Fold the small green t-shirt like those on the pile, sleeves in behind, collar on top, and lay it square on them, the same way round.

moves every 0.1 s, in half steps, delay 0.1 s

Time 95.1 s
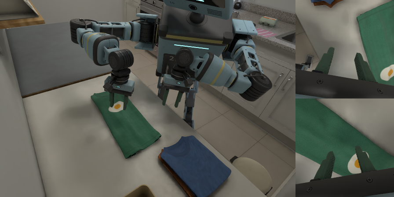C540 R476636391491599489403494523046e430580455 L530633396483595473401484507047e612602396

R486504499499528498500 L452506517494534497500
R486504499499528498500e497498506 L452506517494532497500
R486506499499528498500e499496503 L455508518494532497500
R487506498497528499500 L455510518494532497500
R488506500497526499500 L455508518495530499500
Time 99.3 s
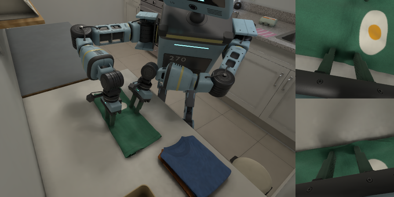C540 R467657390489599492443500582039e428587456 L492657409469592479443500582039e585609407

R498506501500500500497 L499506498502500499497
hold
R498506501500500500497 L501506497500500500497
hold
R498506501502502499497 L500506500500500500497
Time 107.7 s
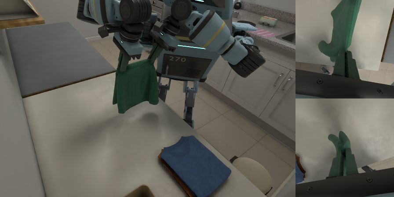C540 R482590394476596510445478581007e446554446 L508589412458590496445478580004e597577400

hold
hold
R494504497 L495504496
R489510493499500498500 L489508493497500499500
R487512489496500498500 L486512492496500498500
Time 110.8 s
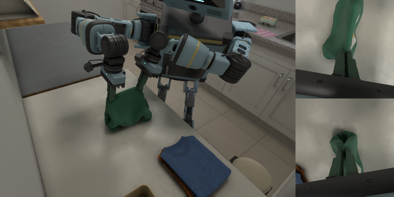C540 R471620386487599495443497582007e433570453 L498619405467593481444497583004e590586402

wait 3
R501486502501500502500 L500486500503500501500
R501470502504500502500 L500470500504500502500
R500464500505500504500 L500464500505500504500
R499466498505500504500 L500466500505500504500
R499468498506500503500 L499468498506500503500
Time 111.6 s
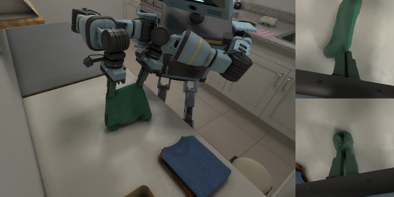C540 R471613386484599498444493582007e435567451 L498612405465592484444493582004e590584402

R499470498508500505500 L499470498508500505500
R501474497506500506500 L499476498508500505500
R501480497508500505500 L500478496506500506500
R500486496508500505500 L501486495506500506500
R500494493506500506500 L500494493508500505500
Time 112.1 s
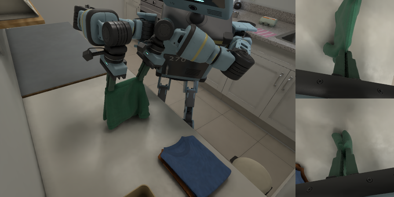C540 R471607386481598504444486582007e438564448 L498606404461592490444486582004e591582402

R504504486505500504500 L502504487
R505514481 L507512480503500501500
R508522474501500502500 L510520473501500502500
R510526471501500502500 L512526470501500502500
R513526471 L513528471501500502500e512528493
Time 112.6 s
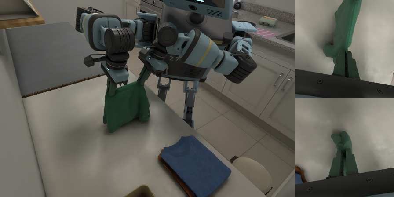C540 R473610380478597507445481581007e444565441 L499609398459591493445482581004e594586400

R512526474 L512528474e515528494
R512526474501500502500 L513528478
R512530477 L513528478502500499500
R515530477 L514528476503500501500
R515532477 L515530477
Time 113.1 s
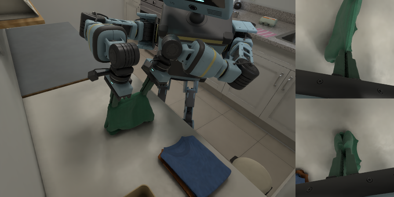C540 R476618373477597508445480581007e449568435 L503617392459591494445480581004e599592399

R513532478 L513532478
R515530477500500500500 L515532477
R515530477 L515532477
R515530477501500502500 L515530477501500502500
R512530477 L515530477
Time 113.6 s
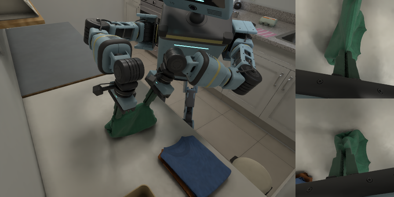C540 R480627367477597509445479581007e454572429 L507626385458591495445479581004e603597397

R514530476501500502500 L515530477503500501500
R513530478503500501500 L515528477
R513528478 L513530478501500502500
R513528478501500502500 L513528478501500502500
R513528478 L515526477
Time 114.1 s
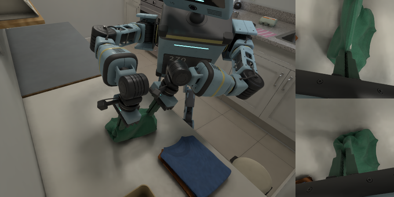C540 R483634361476597510445478581007e460576425 L510633380457590496445478581004e607601397

R513528478501500502500 L516526479503500501500
R513526478 L512526481
R514526480501500502500 L512526481501500502500
R512524481504500502500 L514526480502500503500
R512522481504500502500 L512522481504500502500
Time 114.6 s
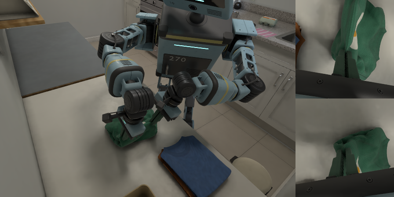C540 R487642355475596513445475580007e470581419 L514641373456590498446475580004e611607397

R513522483504500502500 L510520482505500504500
R511522484505500504500 L511520484505500504500
R511522484505500504500 L512520486505500504500
R511520484505500504500 L511520484504500502500
R510518485 L510520485505498501500
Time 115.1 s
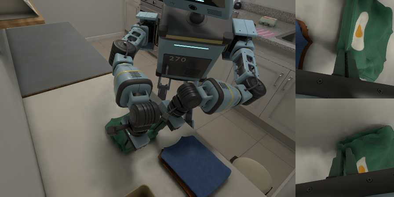C540 R490648350472594517446470579007e483587414 L517647369453588502447470579004e613610397

R508516486502500503500 L509516488504500502500
R508516486504500502500 L509514488504500502500
R509516488504500502500 L509514488504500502500
R508512490502500503500 L508512490504500502500
L504508495
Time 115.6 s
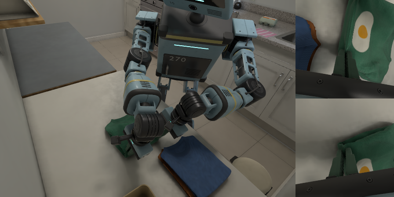C540 R493652347470593520447467578007e495592412 L519651365452587505447466578004e614612398

hold
hold
R500502500 L500500500
hold
R500500500502500499525 L502500499500500500529
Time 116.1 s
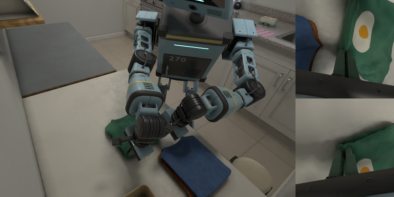C540 R493652347469593520447466578007e500594412 L520651365451587505447466578004e614613398

R500500500
hold
hold
hold
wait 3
R502494499498500501500 L500494500499500498500
